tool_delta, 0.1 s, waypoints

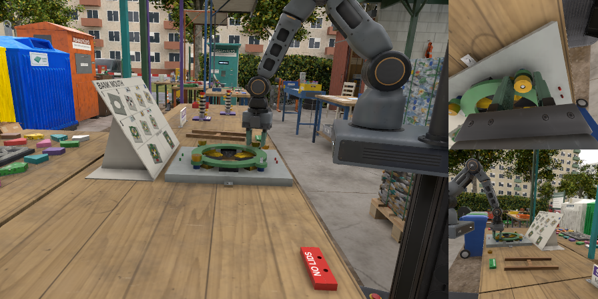R 119 236 994, 0 100 0, 96 0 -29, 38. Base. Camera 302, 1 26 97, 100 -3 0

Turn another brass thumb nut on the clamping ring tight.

R501500500500500419500 B500500500
